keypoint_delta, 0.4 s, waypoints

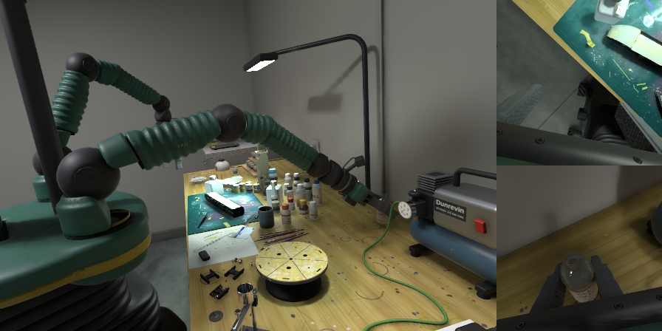R 387 355 789, 78 62 -4, -5 1 -100, 37. L -358 212 1172, 0 100 0, 69 0 -73, 110. Base. Camera 1162, -2 21 98, 99 11 0

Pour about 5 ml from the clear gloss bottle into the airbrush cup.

R498425500496507482483515493 L499500500501500500501500500
